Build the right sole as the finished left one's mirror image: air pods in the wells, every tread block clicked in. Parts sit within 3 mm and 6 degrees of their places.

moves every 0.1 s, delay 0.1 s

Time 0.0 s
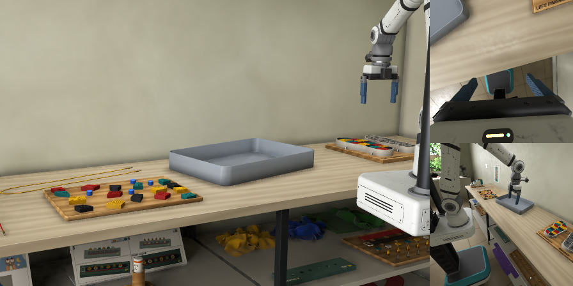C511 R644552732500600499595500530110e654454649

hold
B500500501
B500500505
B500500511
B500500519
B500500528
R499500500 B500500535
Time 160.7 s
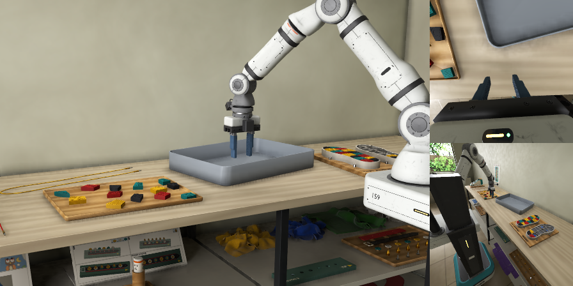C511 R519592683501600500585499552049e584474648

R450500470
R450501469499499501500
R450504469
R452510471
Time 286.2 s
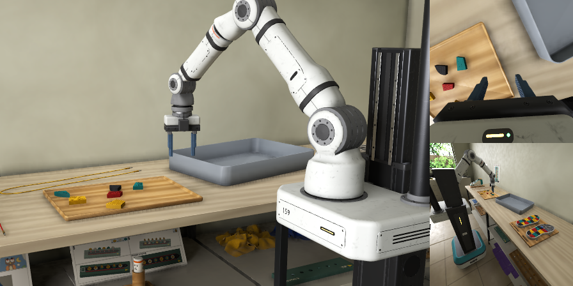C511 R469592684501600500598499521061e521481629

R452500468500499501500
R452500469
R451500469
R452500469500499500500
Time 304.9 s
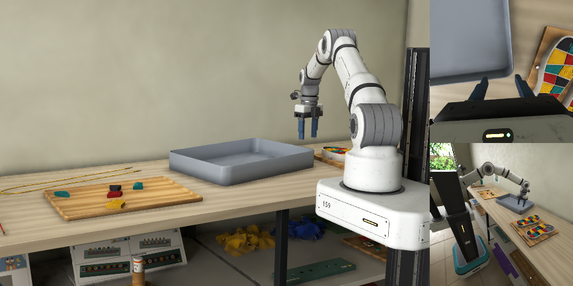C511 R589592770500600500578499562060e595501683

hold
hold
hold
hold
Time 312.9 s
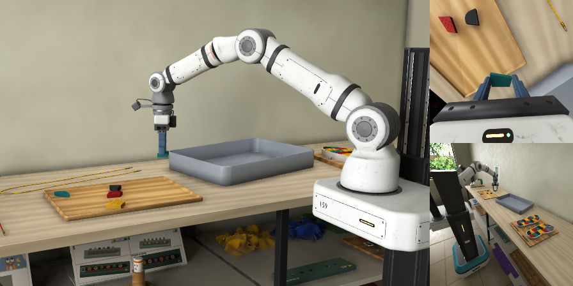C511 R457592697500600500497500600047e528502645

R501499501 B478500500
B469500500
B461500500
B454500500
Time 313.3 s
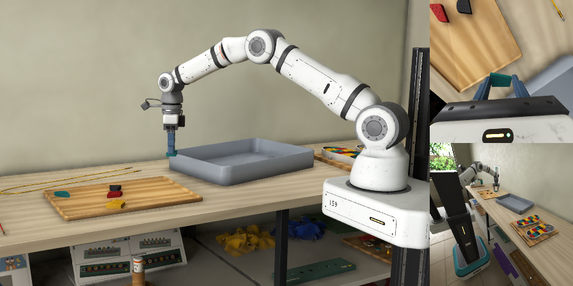C511 R468592703500600500497500600047e539502651

B449500499
B445500499
B442500499
B442500499
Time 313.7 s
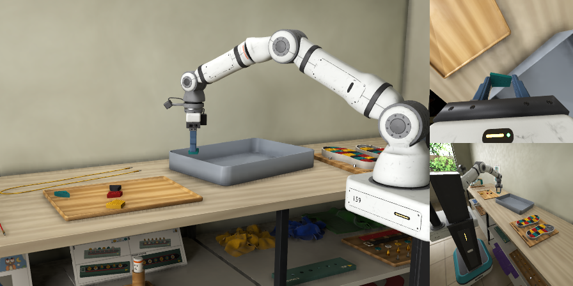C511 R484592712500600500497500600047e553502659

B443500499
B447500499
B452500499
B458500499
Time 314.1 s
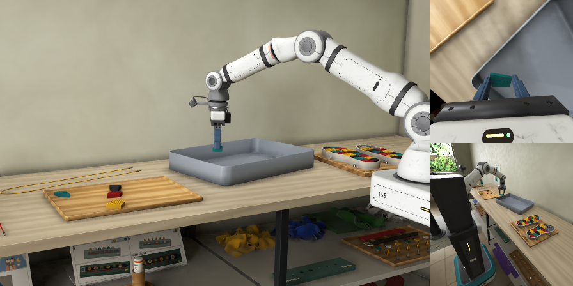C511 R504592723500600500497500600047e573502670

B466500499
B475500499
B484500499
hold
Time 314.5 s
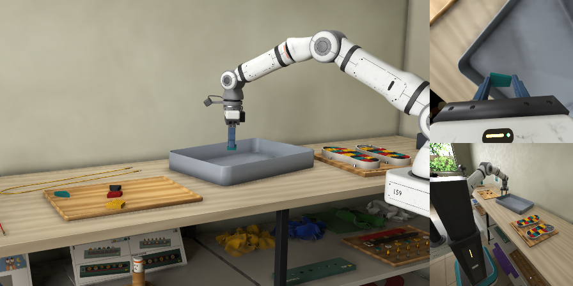C511 R516592729500600500497500600047e587502678

hold
hold
hold
R509499505 B500500500
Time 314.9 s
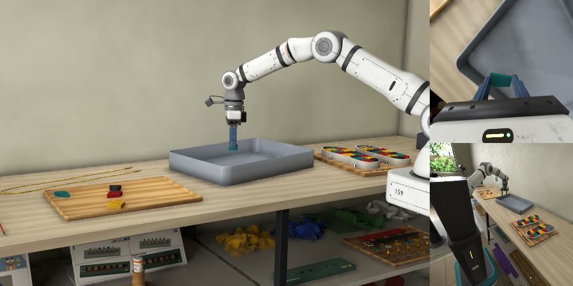C511 R516592729500600500497500600047e587502678

R519499511500501500500
R531499518500503500500
R538499522500505500500
R545500525500507500500
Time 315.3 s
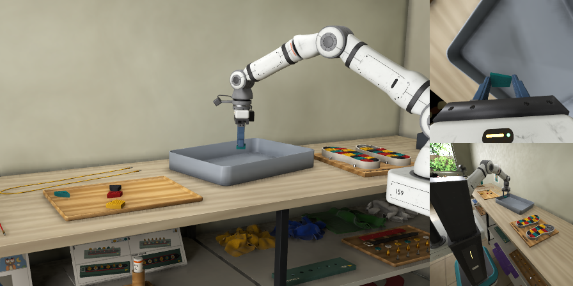C511 R525592735500600500499500600047e591499680

R549500527500509500500
R550500528500510499500
R550499528500510499500
R550500529500510500500
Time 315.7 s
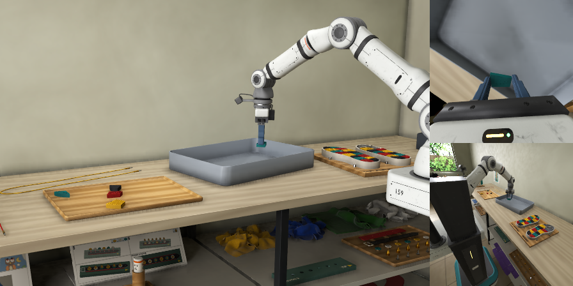C511 R545592745500600500512500599047e601492685

R550500529500510500500
R550500528500509499500
R549499528500509499500
R550500528500510500500
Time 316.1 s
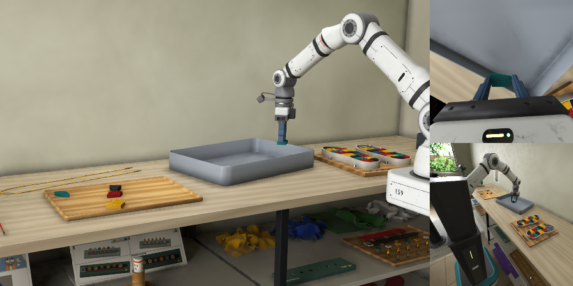C511 R568592758500600499527501596047e614488691

R550500529501510500500
R550500528501510500500
R549499528500509499500
R550500528500510499500
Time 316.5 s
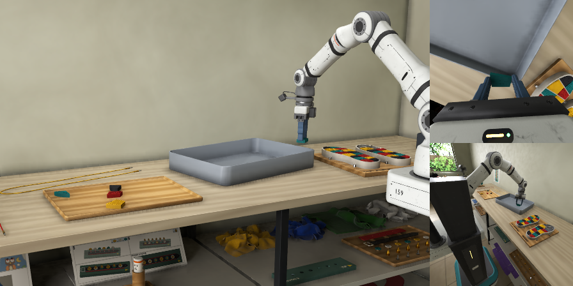C511 R589592769500600500540500592047e625487697

R550500529500510500500
R550500528500510500500
R549500528500509500500
R549500528500509499500
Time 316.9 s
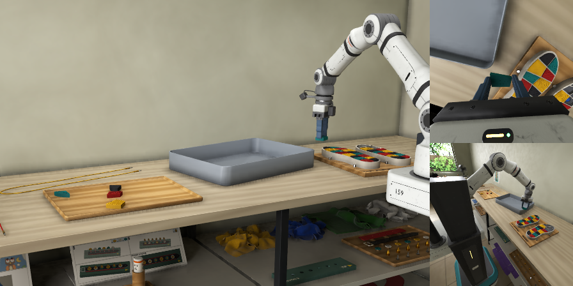C511 R607592779500600499551501586047e632488701

R550500528501510499500
R550500528501510500500
R550500528500510500500
R550499529500509500500
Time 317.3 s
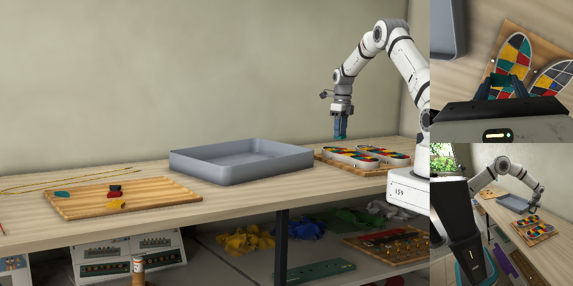C511 R628592791500600500563500578047e642492707

R550500528500509500500
R549501528500510500500
R549502528501510499500
R549506528501510499500
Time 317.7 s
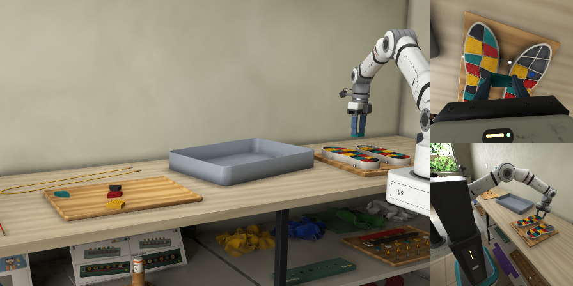C511 R651593804500600500574501567047e655503716

R547510527500509500500
R539516522500509500500
R529520517500509500500
R517520510501508499500
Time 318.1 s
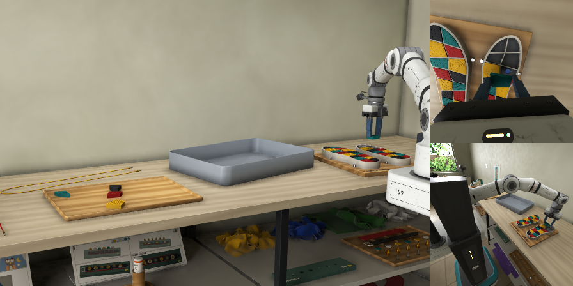C511 R666597812500600499581501558047e662515721

R508518505501506500500
R503512502
R501508500500502500500
hold
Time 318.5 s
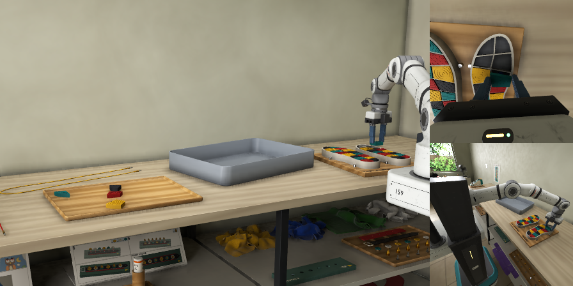C511 R670604814500600500585500552047e664522724

hold
hold
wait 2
R500502500
R500504500
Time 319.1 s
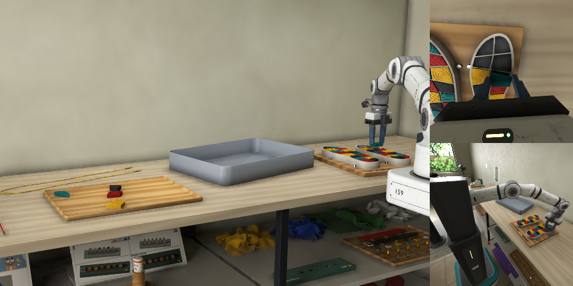C511 R670604814500600500586500552048e664523724

R500506500
R500506500
R499506500
R499506500
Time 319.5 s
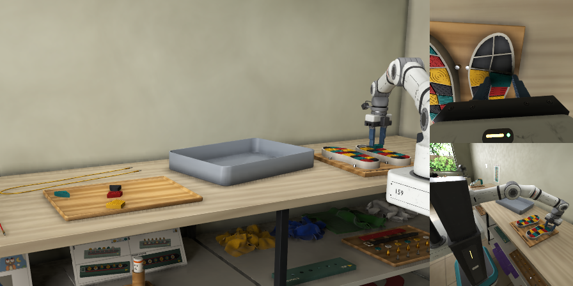C511 R670607814500600500586500552048e664524724

R500504500
hold
hold
hold
R500500500500500500510
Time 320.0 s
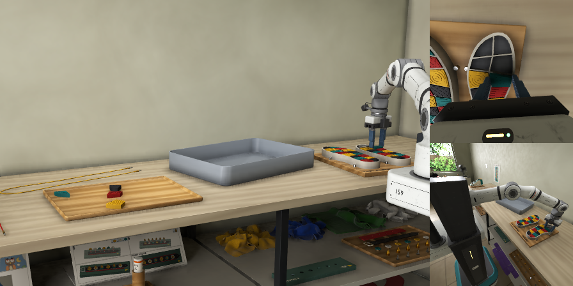C511 R670608814500600500586500552048e664525724

R500500500500500500507
hold
hold
R500499499
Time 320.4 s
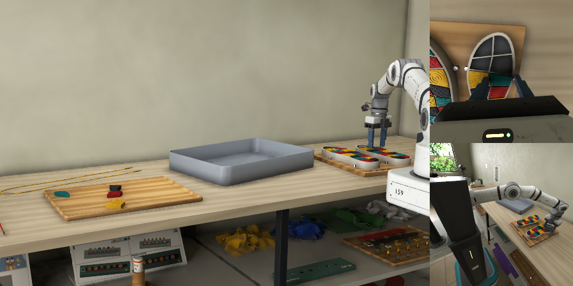C511 R670608814500600500586500552058e664525724

R501497498
R501496497
hold
hold
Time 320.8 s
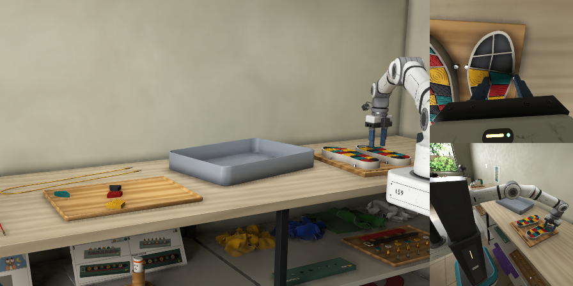C511 R670607813500600500586500552055e664523724

R500500500
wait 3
R499500499500500500460
R498500499500500500460
R498502499500500500460
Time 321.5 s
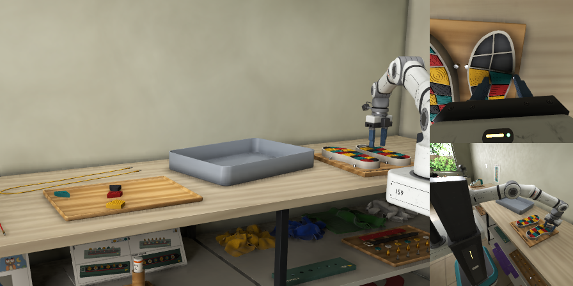C511 R670608813500600500586500552054e664523724

R499506500500500500463
R499511500
R499514500
R499515499
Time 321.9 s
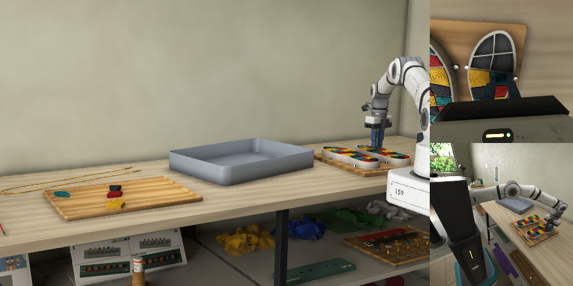C511 R670608813500600501586500552019e664523724

hold
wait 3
R498504499499500500537
R496493498499499500500
R490477494500495500500
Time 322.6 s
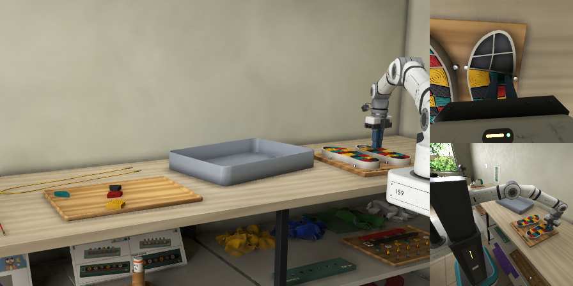C511 R670609813500600500586500551016e664524724

R485462490501490500500
R477463484500485500500
R469473480500481500500
R464483477500480500500
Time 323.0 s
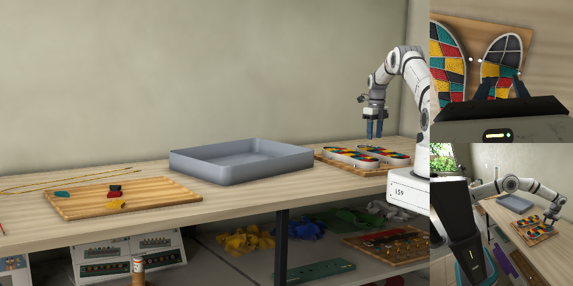C511 R664597809500600500578500562051e661512720

R464489476500481500500
R477496484499488500500
R491499494
hold
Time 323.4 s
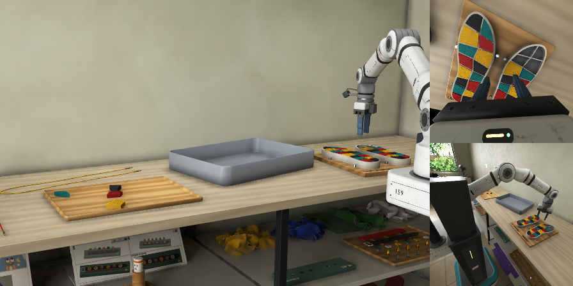C511 R650592801501600500560500580051e654500714

R500500501500500501500
hold
hold
hold
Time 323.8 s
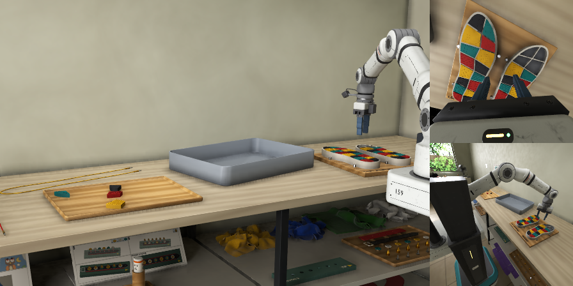C511 R650592801500600500560500580051e654500714

B505500500
B514500500
B524500500
B533500500
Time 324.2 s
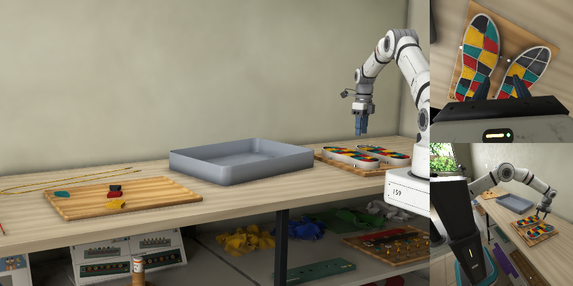C511 R646592798499600500560501580051e650500711

B542500500
B549500500
B555500500
B559500501
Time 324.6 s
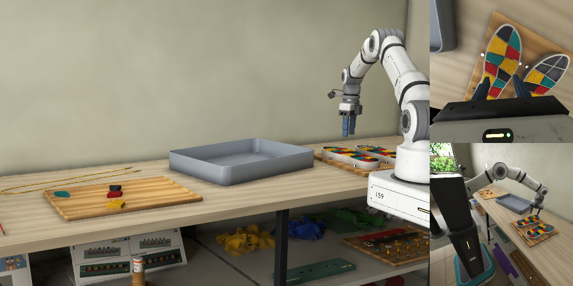C511 R632592790500600500560500580051e638500705

B562500501
B562500501
B560500501
B557500501
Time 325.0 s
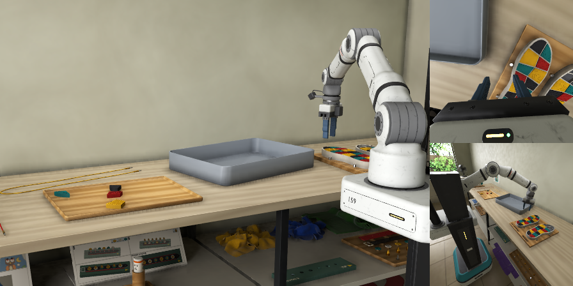C511 R610592778500600500560500580051e616500693

B552500501
B546500501
B537500501
B528500501
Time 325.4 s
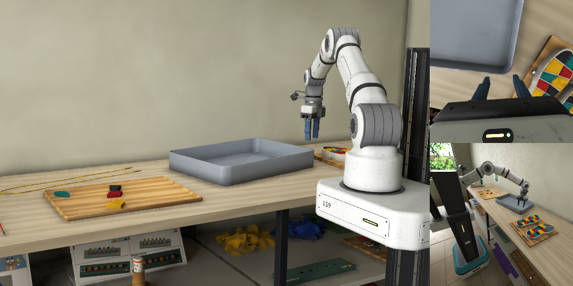C511 R592592768500600500560500580051e597500683

B518500501
hold
hold
hold
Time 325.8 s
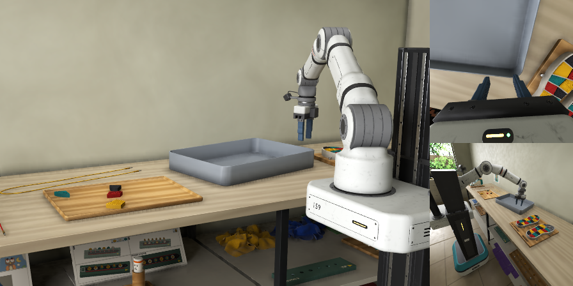C511 R586592766500600500560500580051e590500679

hold
hold
hold
R491500494500499500500 B500500500
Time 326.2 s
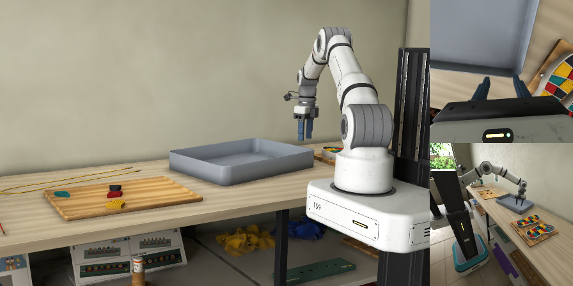C511 R586592766500600500560500580051e590500679

R481499487500498500500
R468499479500495500500
R462500475500491500500
R455500470500487500500
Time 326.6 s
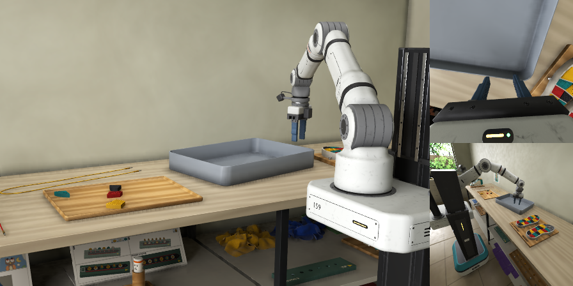C511 R575592758500600500555500584051e585494674

R451499468500484500500
R450499467500482500500
R450500467500482500500
R450500466500482500500
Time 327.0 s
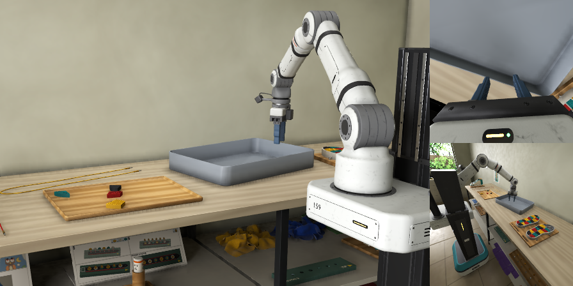C511 R557592747500600500536500593051e577488669

R449500466500482500500
R450500467500482500500
R450500467499483500500
R450500467499483500500
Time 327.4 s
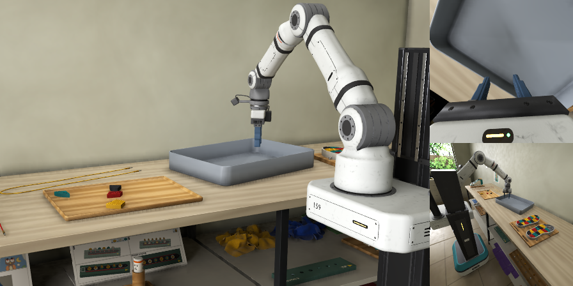C511 R537592734500600501511499599051e567484661

R450500467500482500500
R450499467500482501500
R450499467500482501500
R450500467500482500500
